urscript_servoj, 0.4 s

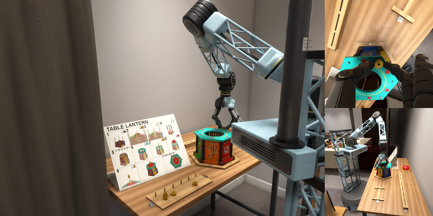R joints -49 52 -63 122 64 51 76, 604 3 983, 0 1 -100, -65 -76 0, 23, tips 0 -24 176, 30 105 172, 0 22 178, -30 103 173. Torso joints 602. Base. Camera -551 698 1377, 94 -26 -21, -27 -96 -2
servoj([-0.8489, 0.9064, -1.0982, 2.1218, 1.1236, 0.8983, 1.3280])
rq_move(216)
set_thumb([0.000, -0.024, 0.176])
set_index([0.030, 0.105, 0.172])
set_middle([0.000, 0.022, 0.178])
set_ring([-0.030, 0.103, 0.173])
set_torso([0.602])
set_base([0.000, 0.000, 0.0000])

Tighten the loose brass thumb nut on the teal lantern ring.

servoj([-0.7829, 0.8139, -0.9848, 2.1196, 1.0100, 0.7980, 0.6581])
rq_move(205)
set_thumb([0.000, -0.028, 0.176])
set_index([0.030, 0.119, 0.162])
set_middle([0.000, 0.025, 0.178])
set_ring([-0.030, 0.117, 0.163])
set_base([0.000, 0.000, 0.0001])
